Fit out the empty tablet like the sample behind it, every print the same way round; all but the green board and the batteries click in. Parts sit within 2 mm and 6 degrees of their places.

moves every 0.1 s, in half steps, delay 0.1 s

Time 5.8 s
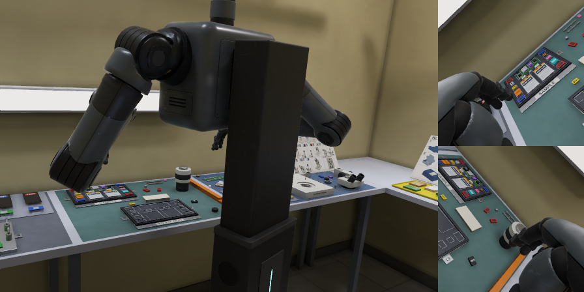C512 R508585616499600500420499561096t517487622i529606624m506607625r482607621e590544540 L406586550500600500551500414096t517513622i529394623m506393625r482393621e432564442

L502500501500500500500 B489499544
B493500528
B497500512
R503502504 L499500506 B506500502
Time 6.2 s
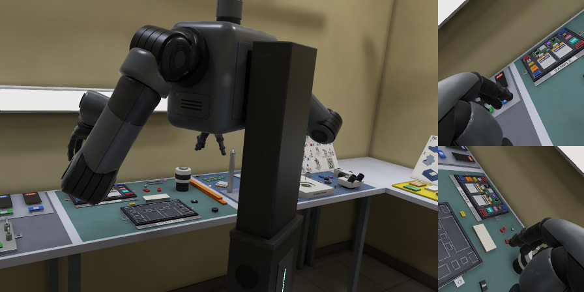C512 R497585613499600500414499551096t517487622i529606623m506607625r482607621e587544545 L403586535500600500561500421096t517513622i529394623m506393625r482393621e439564432

B518500500
B532500501
R491502504 B544500503
B553500504
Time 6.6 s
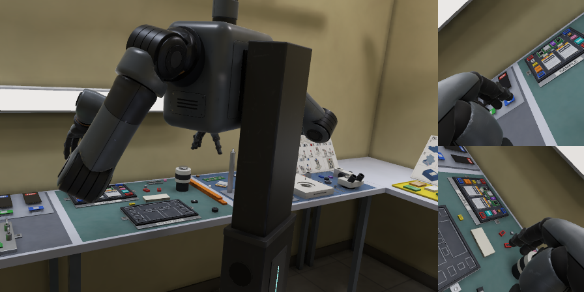C512 R490585617499600500414499551096t517487622i529606623m506607625r482607621e577544551 L396585540499600500561501421096t517513622i529394623m506393625r482393621e429564439

B559500505
B562500506
L503500499 B561500506
B556500505
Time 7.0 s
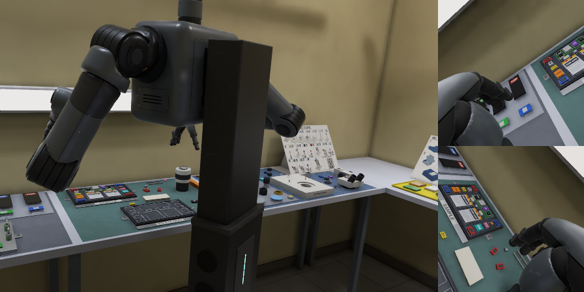C512 R464585631499600500413499549096t517487622i529606623m506607625r482607621e553544566 L371586552500600500562500421096t517513622i529394623m506393625r482393621e407564451

B548500504
B538500503
B526500502
B512500501
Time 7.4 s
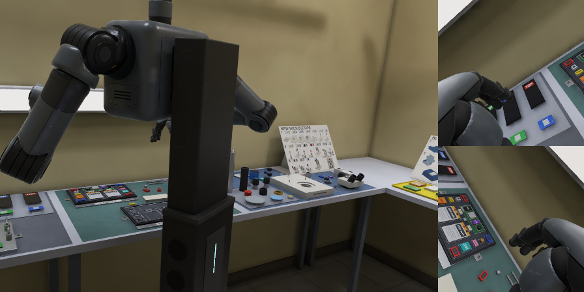C512 R445586640500600500413500548096t517487622i529606623m506607625r482607621e537544575 L353586561500600500563500422096t517513622i529394623m506393625r482393621e392564459

hold
hold
hold
hold
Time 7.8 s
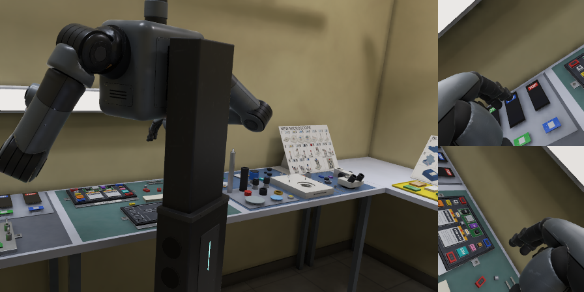C512 R445585640499600500412499548096t517487622i529606623m506607625r482607621e537544575 L353585560500600500563500422096t517513622i529394623m506393625r482393621e392564459

hold
R497504501 L497504501 B500500500
R501510498e500512500 L501510498e500512500
R503524499e500526500 L504524497e500528500
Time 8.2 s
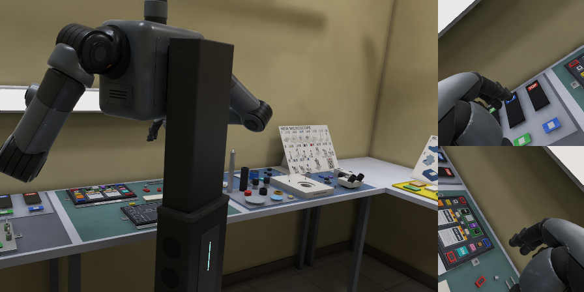C512 R444586641499600500412500548096t517487622i529606623m506607625r482607621e537545575 L352586561500600500563500422096t517513622i529394623m506393625r482393621e392565459

R503540499e500538500 L503540499e500538500
R499550502e499542497 L499550502e503542499
R497550501e498544499 L497550501e503542499
R498546499e500542500 L500546500e500542500
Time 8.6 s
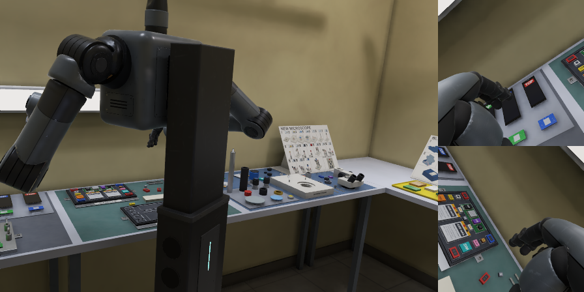C512 R445595641499600500412499548096t517487622i529606623m506607625r482607621e537554575 L353596561500600500563500422096t517513622i529394623m506393625r482393621e392574458

R501542498e500542500 L500540500e500542500
R503540499e500540500 L500540500e500542500
R500538500e500540500 L500540500e500540500
R500538500e500540500 L500538500e500540500
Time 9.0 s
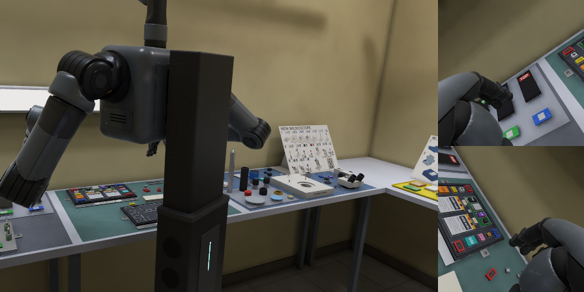C512 R445605641499600500412499548096t517487622i529606623m506607625r482607621e537563575 L353605561500600500563500422096t517513622i529394623m506393625r482393621e392583458

R500540500e500540500 L500538500e500540500
R500536500e501540503 L500534500e497540501
R500522500e503534504 L500524500e496536503
L500508500
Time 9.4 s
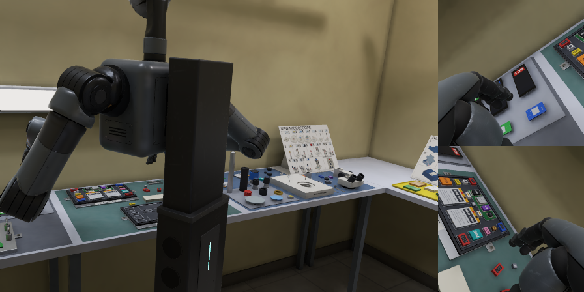C512 R445613641499600500412499548096t517487622i529606623m506607625r482607621e537571575 L353613561500600500563500422096t517513622i529394623m506393625r482393621e392591459

hold
R500500500
hold
hold
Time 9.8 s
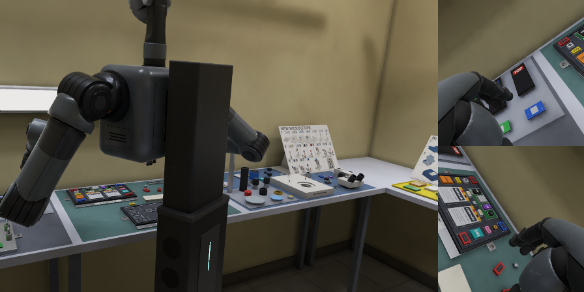C512 R445613641499600500412499548096t517487622i529606623m506607625r482607621e537571575 L353613561500600500563500422096t517513622i529394623m506393625r482393621e392591459

hold
Rm500491501r500497501
Rm500466493r502477499
Ri500499500m500445472r505443481
Rm500452458r504441456
Rm500475464r502464452
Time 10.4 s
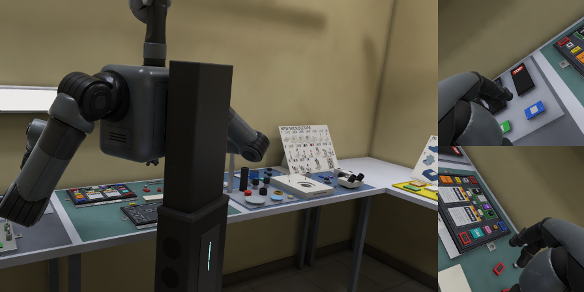C512 R445613641499600500412499548078t517487622i529605624m506558607r486561611e537571575 L353613561500600500563500422096t517513622i529394623m506393625r482393621e392591459

Rr500490469
Rm500497492r500499486
Rm500499494
R499502502500498500500t500504501i499491501m500500496
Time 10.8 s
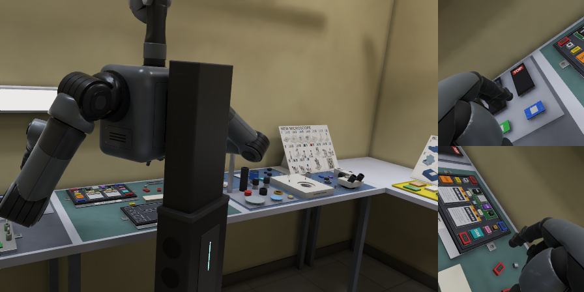C512 R445613641499600500412499548071t517487622i529605624m506543578r487540568e537571575 L353613561500600500563500422096t517513622i529394623m506393625r482393621e392591459

R494508506500490500500t500509502i499486502
R488516514500482500500t500510502i499485497
R482522520500472500500t500512500i499487491
R479526523500466500500t500511495i499488486
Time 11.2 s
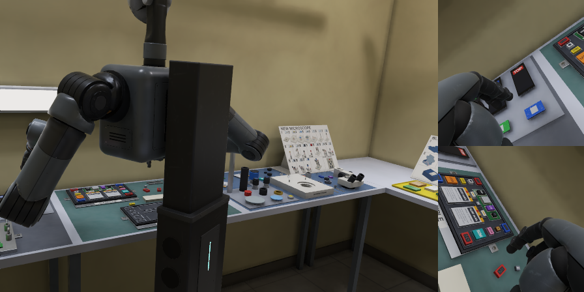C512 R443615642499600500408500539053t517497624i527588623m506544575r487540567e536570582 L353613561500600500563500422096t517513622i529394623m506393625r482393621e392591459

R478528524500464500500t500510491i499489488
R480528525500464500500t500511485i499490493
R478526524500466500500t500511488i499491498
R478526524500466500500t500511493i499495500
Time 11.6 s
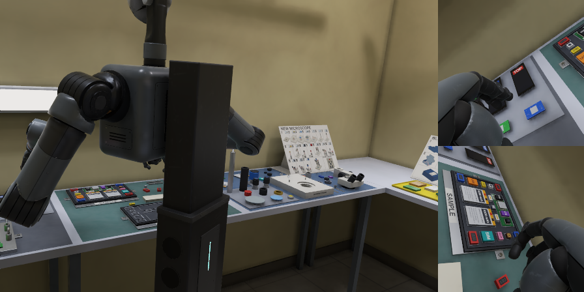C512 R438621648500600500401500513029t517513612i526573609m506544575r487540567e533569595 L353613561500600500563500422096t517513622i529394623m506393625r482393621e392591459

R478526524500464500500t500510498i500497500
R477526526500464500500t500501499i500496499m500500499r500500499
R477526526500466500500t500497500i500499500m500500499
R478526524500466500500t500501500m500500501
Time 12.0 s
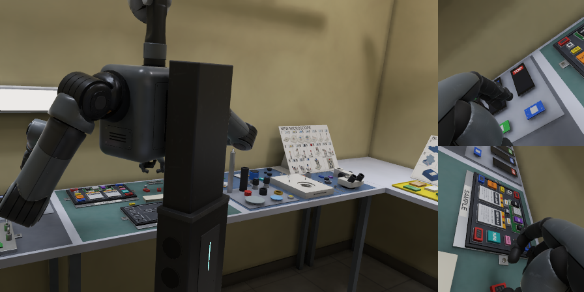C512 R433627653500600500401500487018t517521608i526567609m506544574r487540567e526568607 L353613561500600500563500422096t517513622i529394623m506393625r482393621e392591459

R478524524500464500500m500500501
R477522526500466500500t500505500
R478524524500468500500t500501499i500498499m500500499
R480526521500472500500i500501500m500500499
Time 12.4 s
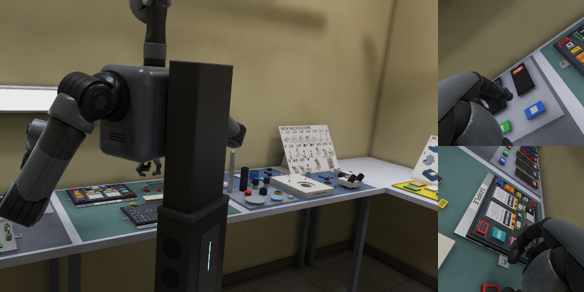C512 R428633659500600500408500462016t517523608i526568609m506544575r487540566e515569617 L353613561500600500563500422096t517513622i529394623m506393625r482393621e392591459

R483526518500480500500t500501500i500501500
R489522512500486500500i500501500
R495512504m500500501
hold
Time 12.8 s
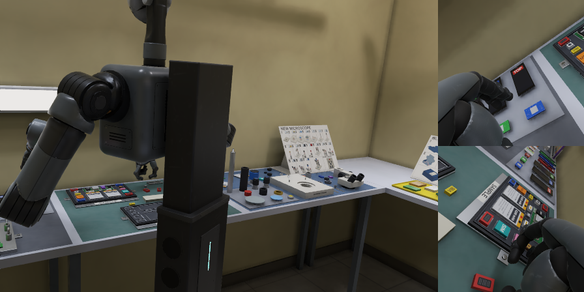C512 R425638662500600500414500449015t517524608i526568609m506544574r487540566e508571620 L353613561500600500563500422096t517513622i529394623m506393625r482393621e392591459

hold
R511528488502502501500
R523552478
R518548483
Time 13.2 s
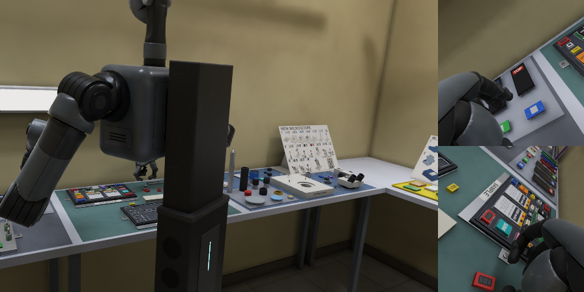C512 R427642661500600500414500449015t517524608i526568609m506544575r487540566e510572618 L353613561500600500563500422096t517513622i529394623m506393625r482393621e392591459

R506532494
R500520500
R500516500
R500512500
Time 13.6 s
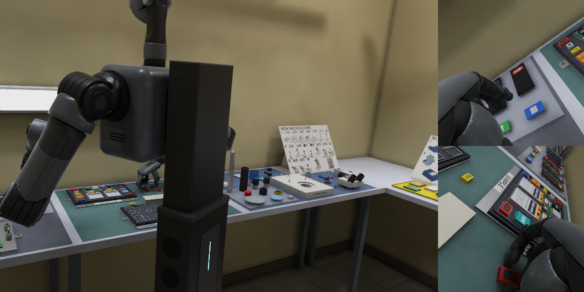C512 R428648659500600500414500449015t517524608i526568609m506544575r487540566e509574617 L353613561500600500563500422096t517513622i529394623m506393625r482393621e392591459

R500508500
hold
hold
hold
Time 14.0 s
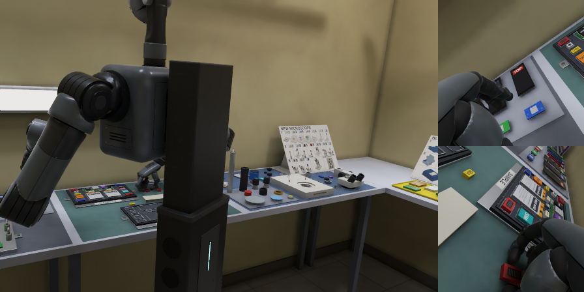C512 R428650659500600500414500449015t517524608i526568609m506544575r487540566e508575617 L353613561500600500563500422096t517513622i529394623m506393625r482393621e392591459

R500504500
R500508500
hold
hold
R500506500i500500501
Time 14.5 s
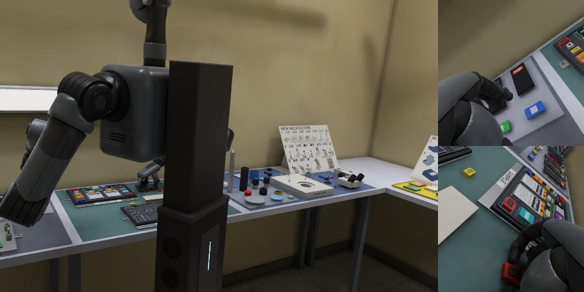C512 R428651659500600500414500449015t517524607i526568608m506544575r487540566e508575617 L353613561500600500563500422096t517513622i529394623m506393625r482393621e392591459

R500510500
hold
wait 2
R497502501
R493496501i500501502
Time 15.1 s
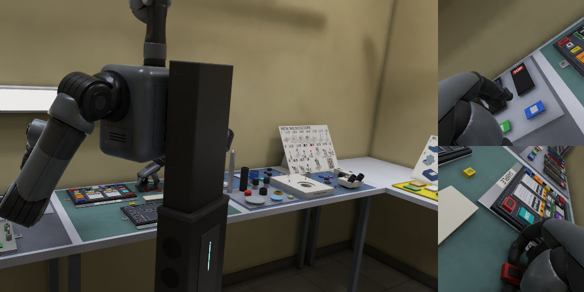C512 R428651659500600500414500449015t517524607i526567608m506544575r487540566e508575617 L353613560500600500563500422096t517513622i529394623m506393625r482393621e392591459

R492500502
R495508502
R498510499
Ri500502501
